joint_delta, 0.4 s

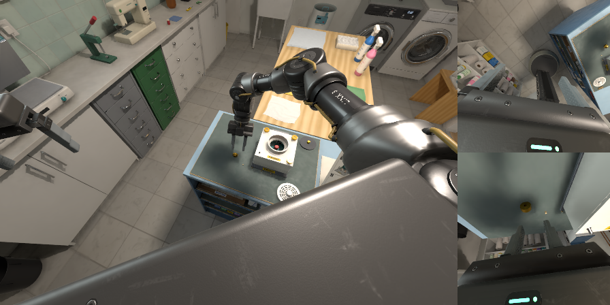R joints 82 20 -121 63 -64 35 -15, 508 -213 91, -42 24 -87, -50 -86 0, 40. L joints -47 137 72 127 -81 32 172, 411 280 452, 0 0 -100, 0 -100 0, 110. Torso joints 937. Base. Head -20 58. Camera 116 -23 739, 50 -18 -85, -34 -94 0

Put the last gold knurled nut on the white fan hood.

R449437456350519587463500 L500501500500500501500500 B500500500 E501500
